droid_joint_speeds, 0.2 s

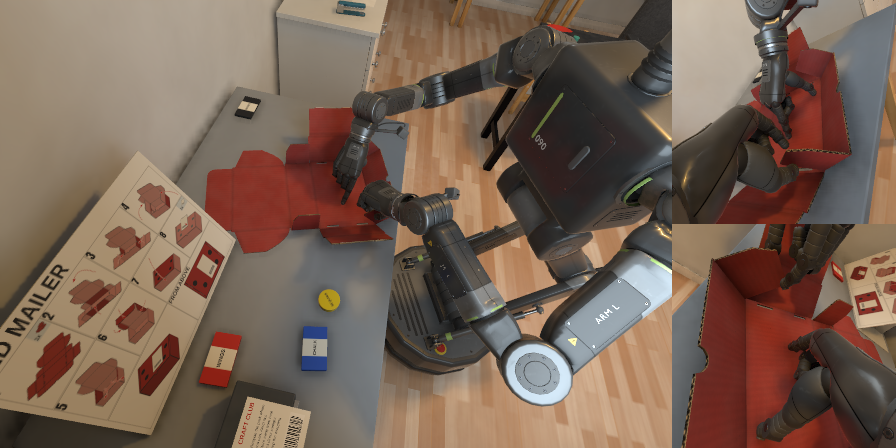R joints 19 42 -24 109 62 -71 -28, 417 -198 772, 0 -1 -100, 53 85 -1, 74, tips 15 -13 122, 15 108 123, 6 44 74, -10 40 66, -21 39 59. L joints 55 27 -72 111 51 -51 8, 395 -67 835, 8 -19 -98, -35 91 -21, 12, tips 15 -28 125, 16 -66 125, 7 -44 74, -10 -40 66, -22 -39 59. Torso joints 267. Base. Camera 651 392 1503, -19 -53 -83, -98 19 10

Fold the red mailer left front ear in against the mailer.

[0.14, 0.09, 0.07, 0.22, 0.12, -0.21, 0.17, 0.31, 0.000, 0.000, 0.000, 0.001, -0.005, 0.000, 0.000, 0.000, 0.000, 0.000, 0.000, 0.000, 0.000, 0.000, 0.000, -0.01, 0.01, 0.00, 0.02, -0.01, 0.00, 0.01, 0.87, 0.000, 0.000, 0.000, 0.000, 0.000, 0.000, 0.000, 0.000, 0.000, 0.000, 0.000, 0.000, 0.000, 0.000, 0.000, 0.001, 0.000, 0.000, 0.00]
